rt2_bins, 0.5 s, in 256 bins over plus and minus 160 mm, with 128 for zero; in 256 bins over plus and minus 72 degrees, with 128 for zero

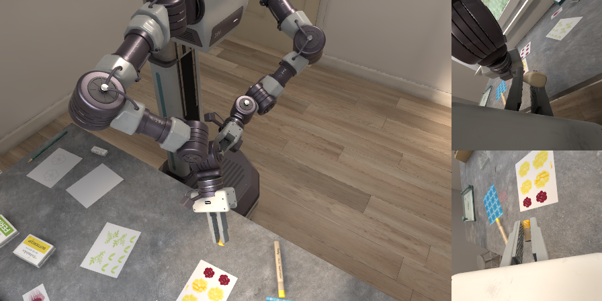R 451 -530 61, 52 -48 -70, -85 -19 -50, 14. L 316 -388 125, 11 -98 -19, -50 11 -86, 14. Camera 699 -883 871, -37 57 -73, 84 54 -1

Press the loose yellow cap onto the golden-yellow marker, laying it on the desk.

0 97 119 139 153 101 128 254 132 115 137 126 127 127 255
